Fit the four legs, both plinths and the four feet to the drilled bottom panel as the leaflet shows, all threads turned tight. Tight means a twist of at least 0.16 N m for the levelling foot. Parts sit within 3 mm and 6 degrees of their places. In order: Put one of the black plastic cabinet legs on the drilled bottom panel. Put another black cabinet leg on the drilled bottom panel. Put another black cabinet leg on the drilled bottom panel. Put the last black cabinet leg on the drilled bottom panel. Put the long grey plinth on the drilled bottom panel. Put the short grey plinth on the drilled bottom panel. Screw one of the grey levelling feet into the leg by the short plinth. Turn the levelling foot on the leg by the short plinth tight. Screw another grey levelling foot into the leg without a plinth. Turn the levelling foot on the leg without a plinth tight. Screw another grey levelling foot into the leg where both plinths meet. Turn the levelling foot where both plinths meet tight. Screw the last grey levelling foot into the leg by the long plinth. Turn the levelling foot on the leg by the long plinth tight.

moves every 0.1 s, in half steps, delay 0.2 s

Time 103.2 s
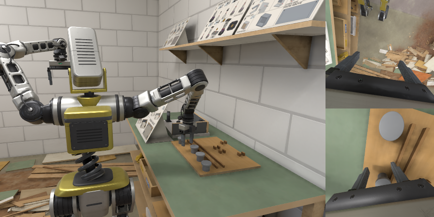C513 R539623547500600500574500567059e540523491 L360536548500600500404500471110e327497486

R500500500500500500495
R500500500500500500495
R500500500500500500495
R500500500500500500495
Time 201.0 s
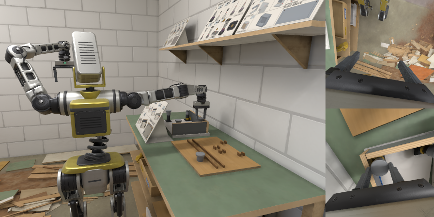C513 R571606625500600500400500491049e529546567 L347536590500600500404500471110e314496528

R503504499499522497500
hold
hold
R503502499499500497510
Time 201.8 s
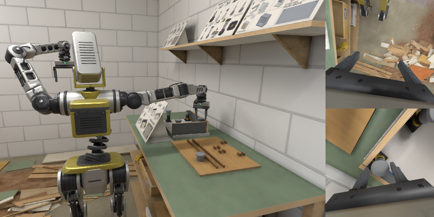C513 R572606625501600500408501539059e529546567 L347536590500600500404500471110e314497528

R500500500500454500500
R500500500500412500500
R500500500499394502500
R500500500497390501500
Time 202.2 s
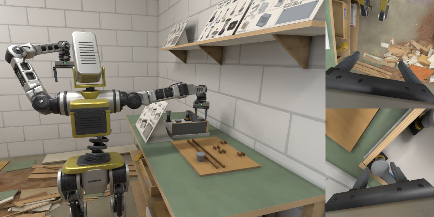C513 R572606625501600500403501525059e529546567 L347536590500600500404500471110e314497528

R500500500498390499500
R499500502500390500500
R500500500500392500500
R500500500500392500500
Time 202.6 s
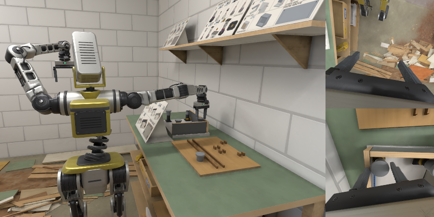C513 R572606625501600500416500446059e529547567 L347536590500600500404500471110e314497528

R500500500500390500500e504510497
R500500500498390499500
R500500500497390501500
R500500500499392502500
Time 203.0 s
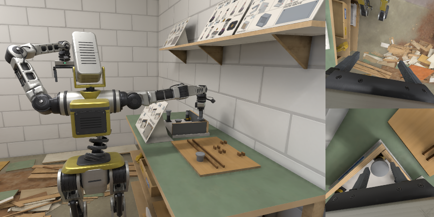C513 R572606625501600500484500401059e530548566 L347536590500600500404500471110e314497528

R500500500500392500500
R500500500500390500500
R500500500500390500500
R500500500500392500500
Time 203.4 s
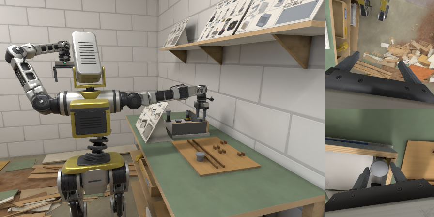C513 R572606625500600500562499422059e530549566 L347536590500600500404500471110e314497528

R500500500500392500500
R500500500498390499500
R500500500497390501500
R500500500497390501500
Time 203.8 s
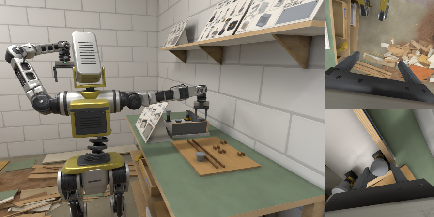C513 R572606625501600500600499494059e530549566 L347536590500600500404500471110e314497528

R500500500499392502500
R500500500500398500495
R500500500500436500500
R500500500500478500495
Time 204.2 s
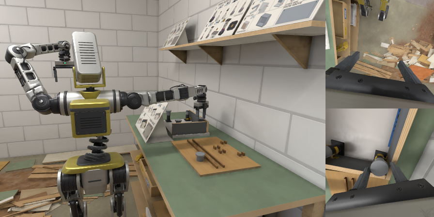C513 R572606625501600500572500570059e530549566 L347536590500600500404500471110e314497528

hold
R500500500500502500495
hold
R500500500500508500495
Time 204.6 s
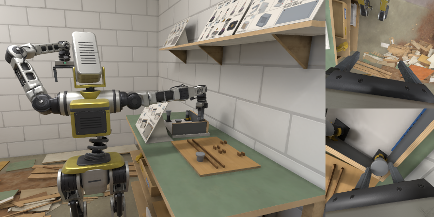C513 R572606625501600500549500587049e530550566 L347536590500600500404500471110e314497528

R500500500500546500500e501504498
R500502500500588500500
R500502500502606501500
R502502501502608501500
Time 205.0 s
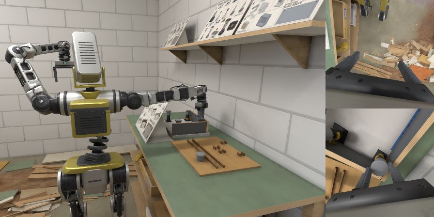C513 R572606625501600500569500572049e530550566 L347536590500600500404500471110e314497528

R502502501501610498500
R502502501501610498500
R502502501501610498500e502504496
R502502501501610498500
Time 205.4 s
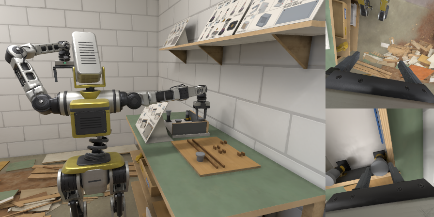C513 R572606625500600500600500508049e530549566 L347536590500600500404500471110e314497528

R502502501501608498500
R502502501501608498500
R502502501501610498500
R502502501501610498500
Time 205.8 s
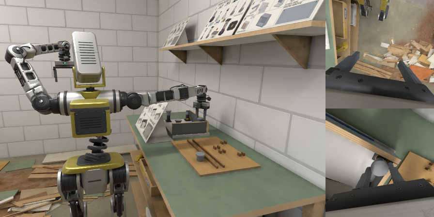C513 R571606625500600500566500425049e530549566 L347536590500600500404500471110e314497528

R502502501500610500500
R502502501500610500500
R502502501501610498500
R502502501501608498500e501500498
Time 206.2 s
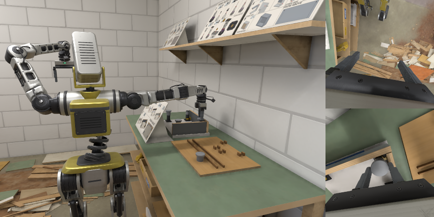C513 R571606625500600500498500400049e530548566 L347536590500600500404500471110e314497528

R503502499501608498500
R503502499501610498500
R502502501501610498500
R502504501501610498500
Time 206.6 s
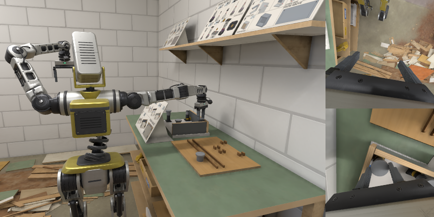C513 R571606625500600500419500442049e530547566 L347536590500600500404500471110e314497528

R502504501501610498500
R504504502501602498500
R504504502500562500500e497504501
R504504500501522498500
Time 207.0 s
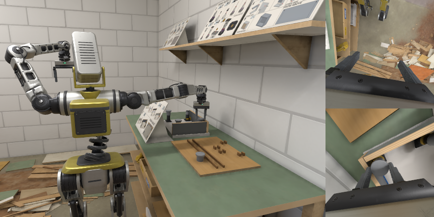C513 R571606625500600500401500512049e529546567 L347536590500600500404500471110e314497528

hold
hold
R502502501498498499510
hold
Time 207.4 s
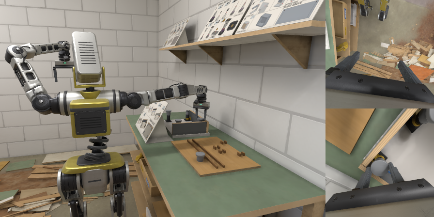C513 R571606625500600501408500539049e529546567 L347536590500600500404500471110e314497528

hold
hold
R500500500501492498500
R500500500500454500500
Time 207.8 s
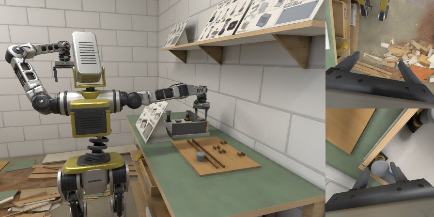C513 R572607625500600500408500539059e529547567 L347536590500600500404500471110e314497528

R500500500497412501500
R500500500497394501500
R500500500500392500500
R501500498500392500500
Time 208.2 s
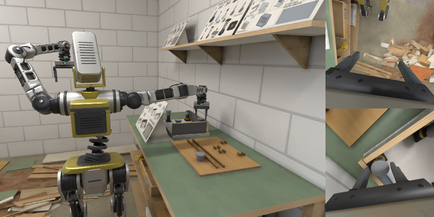C513 R572607625500600499400500505059e529547567 L347536590500600500404500471110e314497528

R500500500499390502500
R500500500497390501500
R500500500498392499500
R500500500500392500500
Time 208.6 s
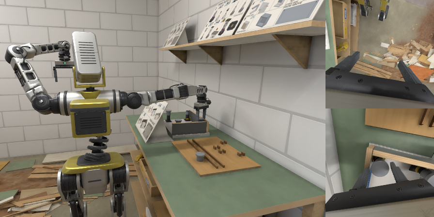C513 R572606625500600499429500429059e529548567 L347536590500600500404500471110e314497528

R500500500499390502500
R500500500499390502500
R500500500499390502500
R499500502500390500500e504510497
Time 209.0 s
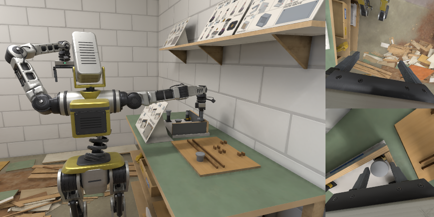C513 R572606625501600499505499400059e530548567 L347536590500600500404500471110e314497528

R500500500500392500500
R500500500499392502500
R500500500497390501500
R500500500498390499500
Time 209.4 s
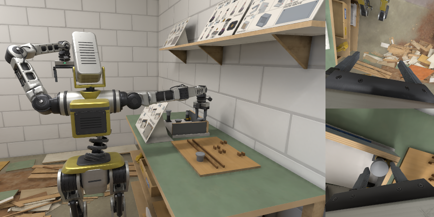C513 R572606625501600499577499437059e530550566 L347536590500600500404500471110e314497528

R500500500500392500500
R500500500499392502500
R500500500499390502500
R500500500499390502500
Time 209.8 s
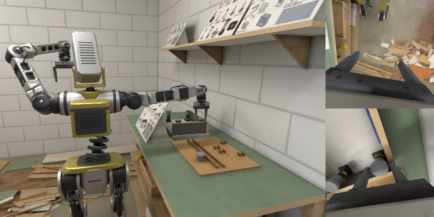C513 R572606625501600499599499515059e530550566 L347536590500600500404500471110e314497528

R500500500499398502496
R500500500497438501500
R500500500500478500496
hold
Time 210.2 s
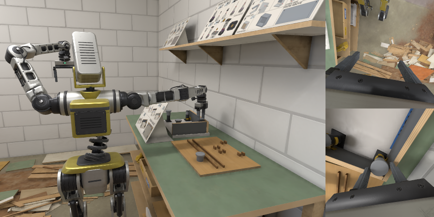C513 R572606625501600500557500582055e530550566 L347536590500600500404500471110e314497528

R500500500500500500496
hold
R500500500500502500496
hold
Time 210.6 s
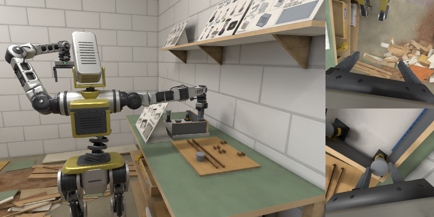C513 R572606625501600499549500587049e530550566 L347536590500600500404500471110e314497528

R500500500500508500496
R500500500500546500500
R500500500501588498500e503504499
R500500500501606498500
